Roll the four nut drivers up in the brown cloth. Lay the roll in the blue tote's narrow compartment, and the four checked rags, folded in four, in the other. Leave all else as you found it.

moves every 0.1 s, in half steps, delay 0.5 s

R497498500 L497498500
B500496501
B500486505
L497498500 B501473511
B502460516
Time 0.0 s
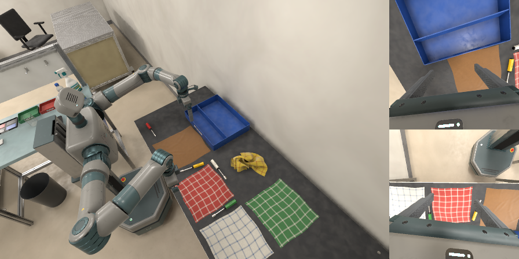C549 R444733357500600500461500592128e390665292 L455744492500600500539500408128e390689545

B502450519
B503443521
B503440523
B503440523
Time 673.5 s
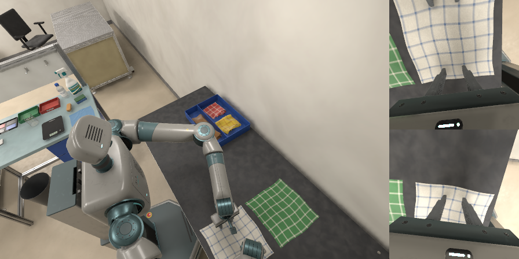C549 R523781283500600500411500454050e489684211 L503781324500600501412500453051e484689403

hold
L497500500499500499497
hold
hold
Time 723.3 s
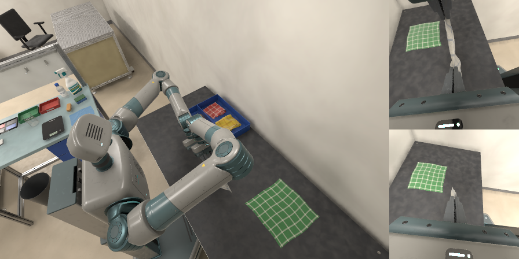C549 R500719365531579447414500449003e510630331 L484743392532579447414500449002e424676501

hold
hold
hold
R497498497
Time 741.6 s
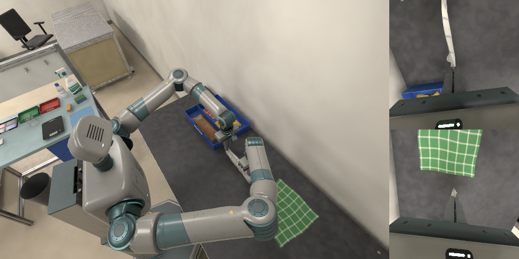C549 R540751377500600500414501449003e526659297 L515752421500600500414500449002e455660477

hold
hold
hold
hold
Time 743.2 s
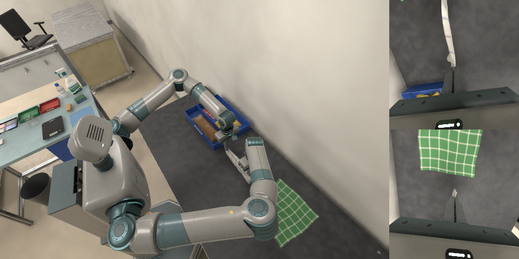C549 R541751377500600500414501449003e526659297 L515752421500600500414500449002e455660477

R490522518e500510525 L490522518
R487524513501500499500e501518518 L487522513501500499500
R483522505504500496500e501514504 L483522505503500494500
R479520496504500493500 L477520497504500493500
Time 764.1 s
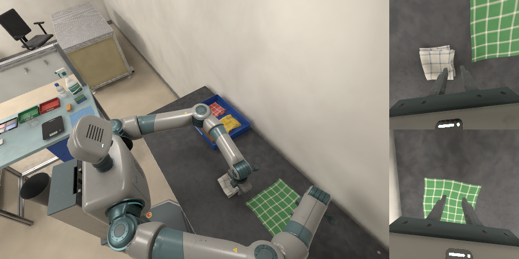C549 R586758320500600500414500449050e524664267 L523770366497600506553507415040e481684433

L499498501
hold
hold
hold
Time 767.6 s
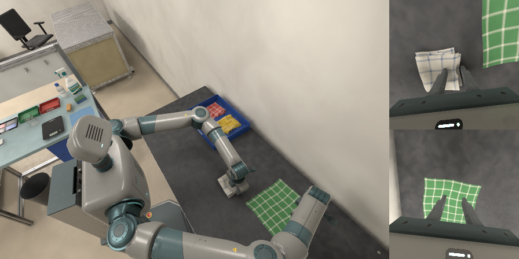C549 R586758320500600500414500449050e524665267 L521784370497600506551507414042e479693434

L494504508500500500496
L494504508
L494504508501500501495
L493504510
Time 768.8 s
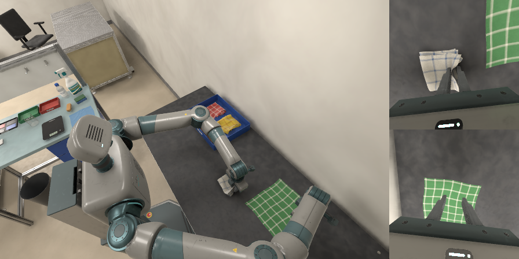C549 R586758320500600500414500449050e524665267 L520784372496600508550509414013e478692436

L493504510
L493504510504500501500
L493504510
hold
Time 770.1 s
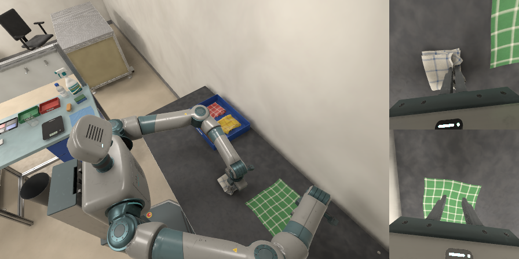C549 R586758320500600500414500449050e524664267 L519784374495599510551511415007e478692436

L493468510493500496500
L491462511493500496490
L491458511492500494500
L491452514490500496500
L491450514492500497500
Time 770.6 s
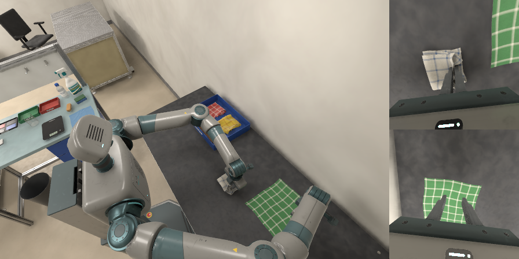C549 R586758321500600500414500449050e524664267 L518782376496600508551509414006e477691439

L491450517494500497500
L491448517496500499500e490468530
L491444520
L490440521
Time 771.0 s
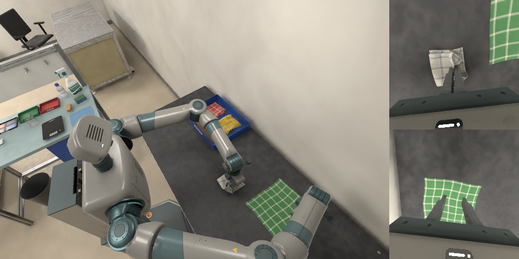C549 R586758320500600500414500449050e524664267 L517776377499600503551504414004e475688446

L490440521
L493448518
L494460514
L496476510
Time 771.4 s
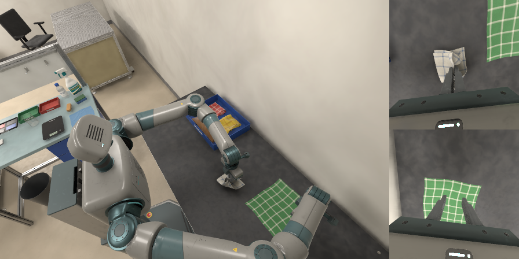C549 R586758320500600500414500449050e524664267 L516767380500600500551500414004e473682452

L496488504
hold
hold
hold
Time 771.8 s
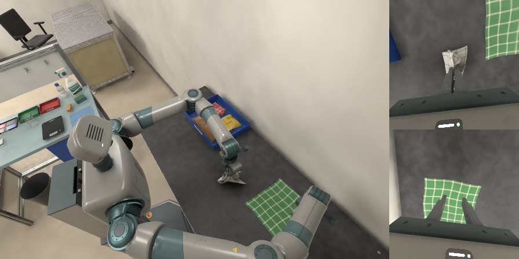C549 R586758320500600500414500449050e524664267 L515758383500600500551500414004e472677455

hold
hold
hold
L499490507
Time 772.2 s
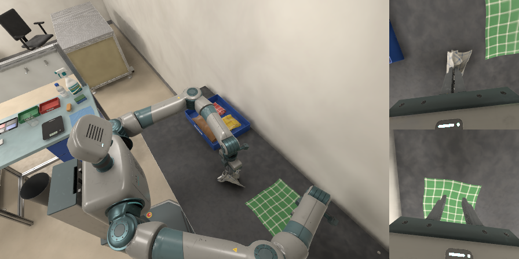C549 R586758320500600500414500449050e524664267 L515757384500600500551500414004e472676456

L497478514
L498460527
L498448535
L498440544
L497438548e477464537
L498442558e473464541
L496450568e468470545
L496462582500500500500e463478550
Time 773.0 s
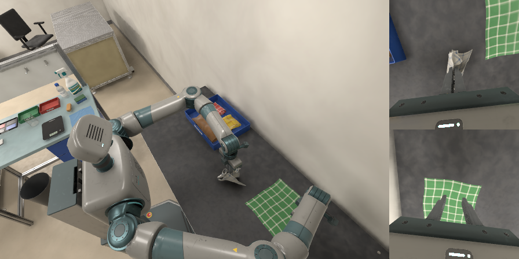C549 R586758320500600500414500449050e524664267 L515751387500600500551500414004e470673459

L495470595
L493478605
L492480609
L489484609
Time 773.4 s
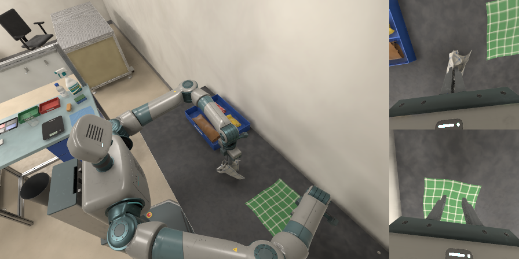C549 R586758320500600500414500449050e524664267 L515743395500600500551500414004e465667465

L490484607
L490486607
L490488607e444494549
L489490609
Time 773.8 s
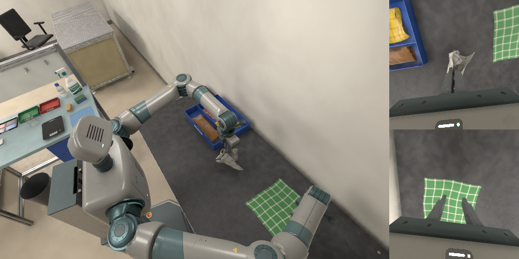C549 R586758320500600500414500449050e524665267 L515738411500600500551500414004e457665476

L486492609
L486492609
L486494609
L487496607
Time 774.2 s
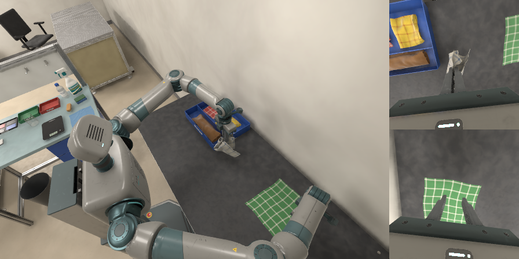C549 R586758320500600500414500449050e524665267 L513736429500600500551500414004e446664486

L486496606
L486498603e460504525
L486498603e459500524
L485498602e466500519
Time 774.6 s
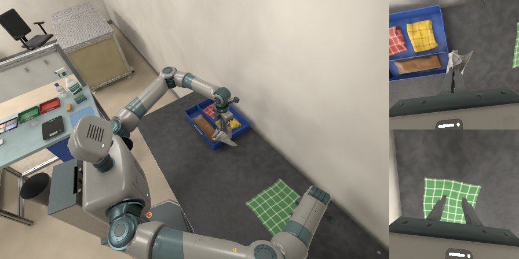C549 R586758321500600500414500449050e524665267 L511734448500600500551500414004e436664493

L485498602e469502517
L485500602
L485500602
L485500602
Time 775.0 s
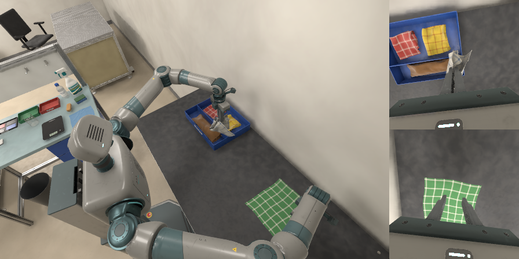C549 R586758321500600500414500449050e524665267 L509734466500600500551500414004e428665498

L483500600
L483502600
L482502599e489506506
L482504599e494500503
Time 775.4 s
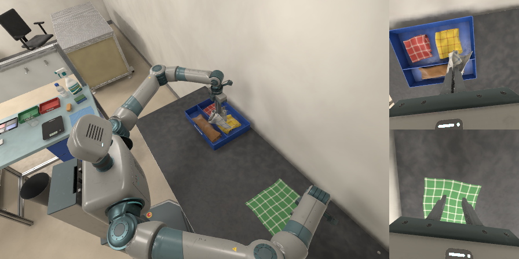C549 R586758321500600500414500449050e524665267 L506734484500600500551500414004e422666502

L480504600
L480506600
L480506597
L482510582
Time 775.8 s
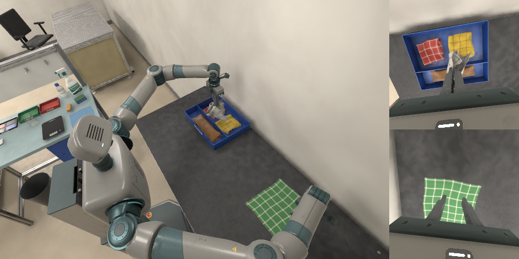C549 R586758321500600500414500449050e524665267 L504735502500600500551500414004e417667504

L485514565
L490520549
L490524541
L490530538
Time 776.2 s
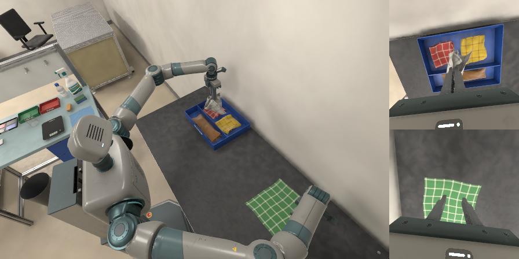C549 R586758321500600500414500449050e524665267 L501736519500600499551499414004e416668504

L490534535
L491536534
L491534528
L491528523
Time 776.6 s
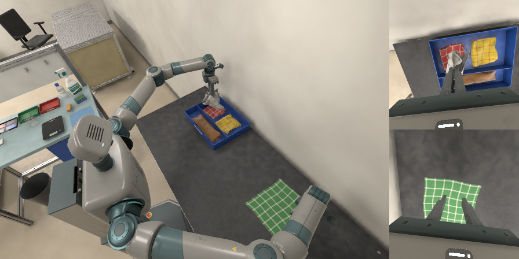C549 R586758321500600500414500449050e524665267 L498739531500600500551500414004e417670504

L494518517
L494510508
hold
hold
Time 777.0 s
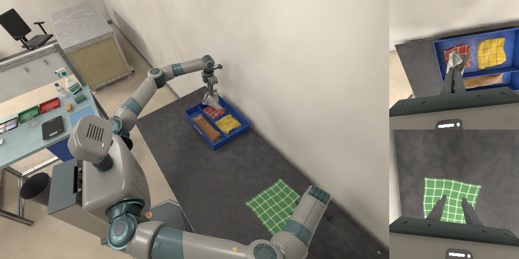C549 R586758321500600500414500449050e524665267 L497745537500600500551500414004e418673504

hold
hold
L499496499
hold
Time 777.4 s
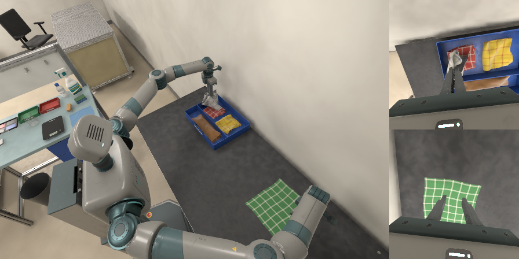C549 R586758321500600500414500449050e524665267 L496749540500600500551500414004e418675503

hold
hold
hold
hold
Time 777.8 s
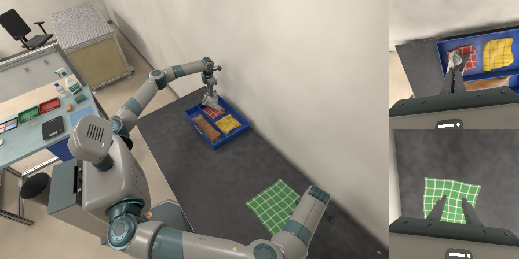C549 R586758321500600500414500449050e524665267 L496749540500600500551500414004e418675503

L499502496
L499508496
L500518492e517504495
L502522490
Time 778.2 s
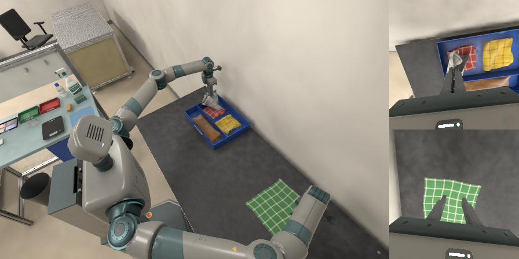C549 R586758321500600500414500449050e524665267 L496749541500600500551500414004e419675503

L506524486
L507524482
L509520477503502500500
L509516477506500503500
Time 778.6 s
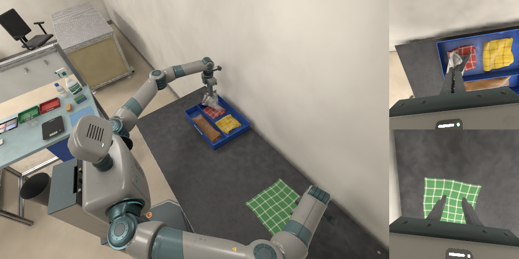C549 R586758321500600500414500449050e524665267 L496750540500600500551500414004e419675503

L510514476507500504500
L510514476507500504500
L510514476507500504500
L509516477508500503500
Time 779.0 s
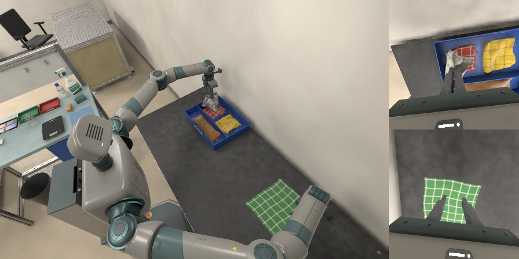C549 R586758321500600500414500449050e524664267 L497755538500600500551500414004e420677503

L509516480508500503500
L510518479507500504500
L509518480507500504500
L510520479507500504500
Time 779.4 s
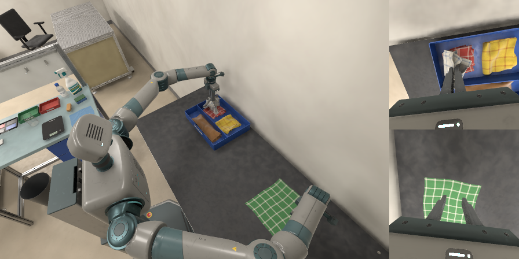C549 R586758321500600500414500449050e524664267 L499758535498600504551505414004e422678502

L507520482510500504500
L507520482510500504500
L506522483510500504500
L506522483508502506500
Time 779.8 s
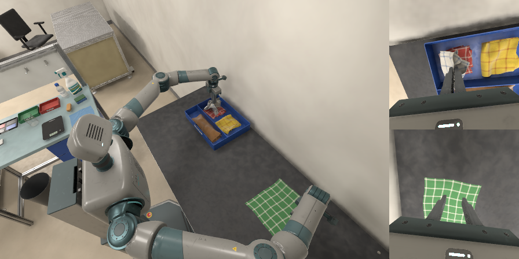C549 R586758321500600500414500449050e524664267 L501761532495600509551510415004e424679501

L506524486508500506500
L504524487508500506500
L503526489511500506500
L502524490511500506500
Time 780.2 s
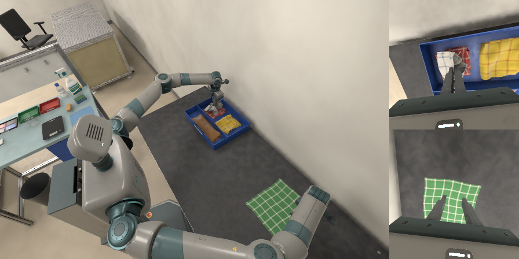C549 R586758321500600500414500449050e524664267 L503765529492599514551516415004e427680499

L500520492510500504500
L501514493
L499508496504500501500
hold
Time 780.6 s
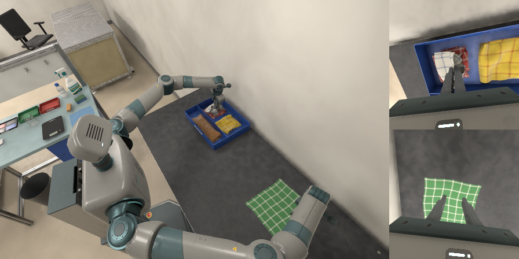C549 R586758321500600500414500449050e524664267 L505770526489598518550521416004e431682497

hold
L499498499
hold
L499498499
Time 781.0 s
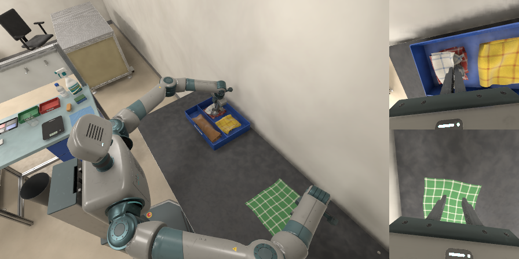C549 R586758321500600500414500449050e524664267 L505773525487596523549527417004e433684496

L499498499503500503500
L499500499506500503500
L497502497511500506500e526498483
L499502496513500507500
L500502494515502507500
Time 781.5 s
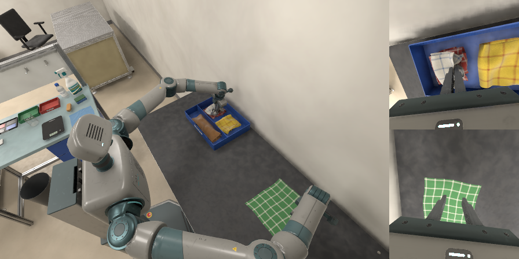C549 R586758321500600500414500449050e524664267 L505774525486596524549527417004e433684495

L501502496515500510500
L500504497517500509500
L499502496515500510500
L497502497513500507500
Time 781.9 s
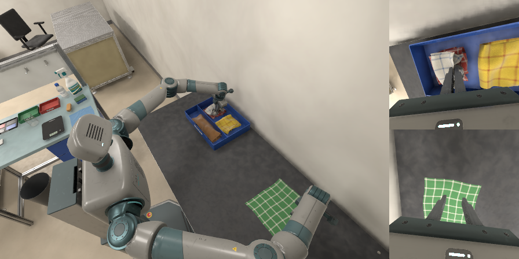C549 R586758321500600500414500449050e524664267 L505775525484595527549532419004e435684494

L497500497511500506500
L499500499506500503500
hold
hold
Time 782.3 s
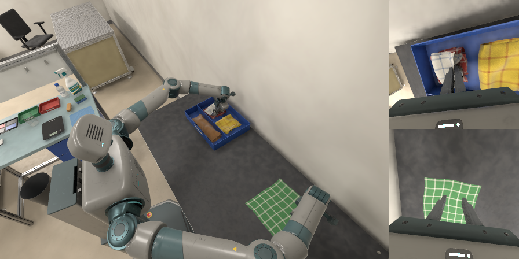C549 R586758321500600500414500449050e524664267 L506775525479591535547541422004e440684491

hold
hold
hold
L499498496
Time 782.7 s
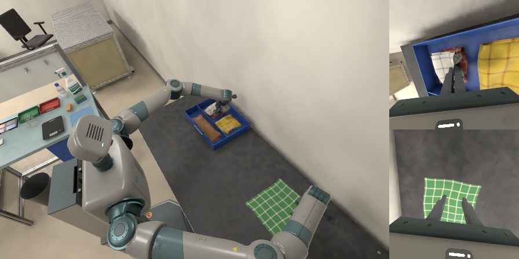C549 R586758321500600500414500449050e524664267 L506776524476588540545547424004e442685489

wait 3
L497496497500500500510
L499494496500500500518
L500494494
L501494493499500499503
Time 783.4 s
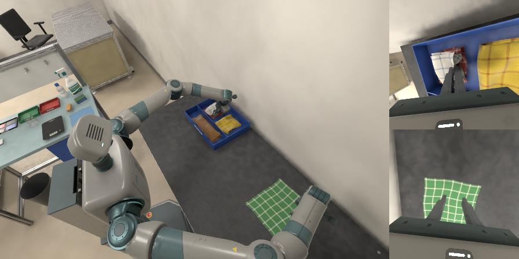C549 R586758321500600500414500449050e524664267 L506776524476588540545547424004e442685489

L504494487496500496500
L506492486492500494500
L507494482489500494500
L507496482486500491500
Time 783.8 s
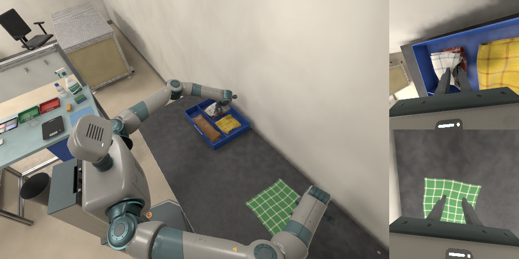C549 R586758321500600500414500449050e524664267 L506776524476589540545547424022e442685489

L507498479485500490500
L507496482485500490500
L507496482483500491500
L507494482483500491500
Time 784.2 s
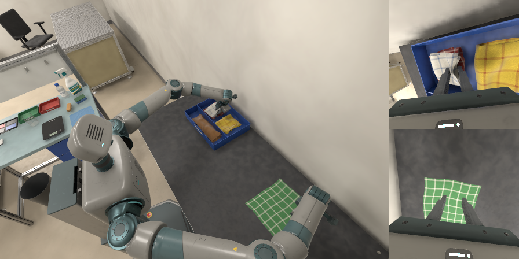C549 R586758321500600500414500449050e524664267 L507775522478590537546543422025e441684490

L507494482483500491500
L507494482485500490500
L507492482485500490500
L506490483485500490500
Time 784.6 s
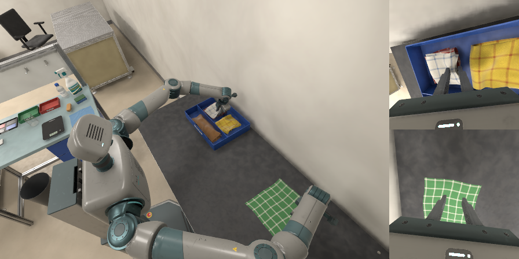C549 R586758321500600500414500449050e524664267 L509775519483594529548534419025e438684492

L507484485483500491500
L506478486483500491503
L506466486483500491500
L503452486485500490500e486482511
